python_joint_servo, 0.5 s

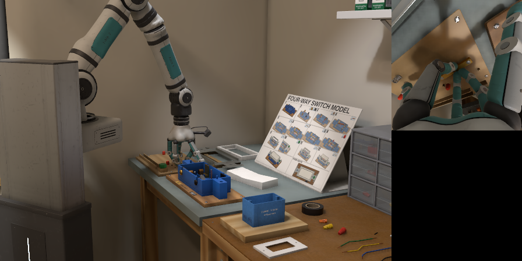R joints 21 31 125 0 24 -170, 449 -152 15, 0 0 -100, -85 52 0, 7, tips 0 -11 145, 111 -36 131, 6 10 145, -6 10 145, -110 -36 132. Torso joints 777. Base. Camera -1103 -1153 521, 84 51 -20, 52 -86 -1
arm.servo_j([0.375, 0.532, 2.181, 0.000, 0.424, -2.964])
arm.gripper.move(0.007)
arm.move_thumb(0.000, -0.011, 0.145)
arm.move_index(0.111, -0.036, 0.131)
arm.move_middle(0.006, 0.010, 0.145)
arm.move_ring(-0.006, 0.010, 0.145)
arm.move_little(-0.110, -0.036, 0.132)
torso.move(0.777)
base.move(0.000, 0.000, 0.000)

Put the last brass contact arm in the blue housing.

arm.servo_j([0.375, 0.490, 2.191, 0.000, 0.457, -2.952])
arm.gripper.move(0.004)
arm.move_thumb(0.000, 0.012, 0.129)
arm.move_index(0.100, -0.032, 0.140)
arm.move_middle(-0.005, -0.007, 0.131)
arm.move_ring(0.005, -0.007, 0.131)
arm.move_little(-0.099, -0.032, 0.141)
